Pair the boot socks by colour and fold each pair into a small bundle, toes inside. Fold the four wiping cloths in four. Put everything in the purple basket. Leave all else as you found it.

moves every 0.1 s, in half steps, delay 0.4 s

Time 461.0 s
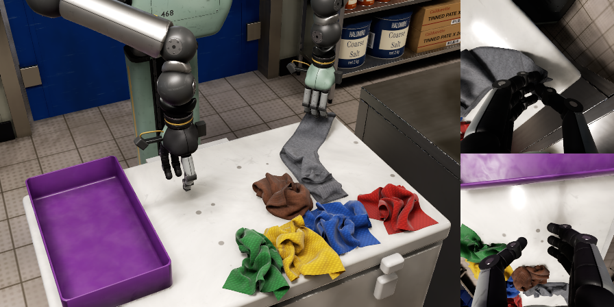C537 R473700496500600500457500590034t500474645i523525647m500525647r477525647e409607527 L559712583500600500546500589000t500505642i523496645m500489647r477496644e596615640

L494476470500488500500e483478472
L493480467500486500500e477468470
L493484467500484500500e478474468
L494486466500484500500
L493488463498484499500
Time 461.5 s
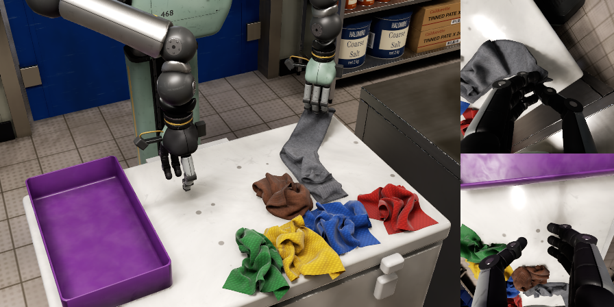C537 R473700496500600500457500590034t500474645i523525647m500525647r477525647e409606527 L557704575500600500534500594000t500505642i523496645m500489647r477496644e592609634

R499500502 L493490463498482499500
L494490461500482500500
L494492461500484500500
L494496461499484497500
L494500461501482498500
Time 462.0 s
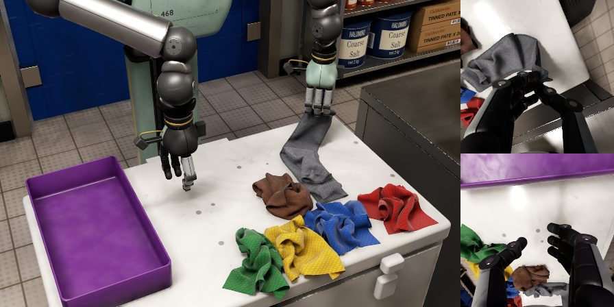C537 R473701496500600500457500590034t500474645i523525647m500525647r477525647e409606527 L555701566500600500521500598000t500505642i523496645m500489647r477496644e589605627

L495504462504484501500
L495508462506486502500
L495512462506484502500
L493514463506484502500t500495498
L495516464506486502500e467512453
